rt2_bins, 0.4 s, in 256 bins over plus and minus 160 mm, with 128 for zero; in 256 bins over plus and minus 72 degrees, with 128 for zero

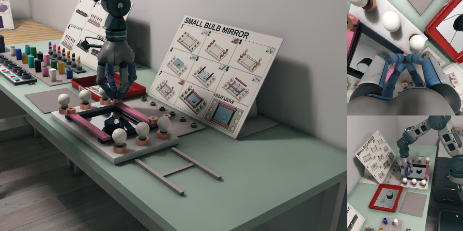R 555 -6 73, 0 0 -100, 99 -12 0, 15, tips 0 -17 158, 16 0 158, 0 17 158, -17 0 158. Camera -69 -1047 501, 58 72 -38, 79 -62 4

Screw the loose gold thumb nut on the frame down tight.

0 128 128 128 128 128 217 232 128 128 128 128 128 128 128 128 128 128 128 128
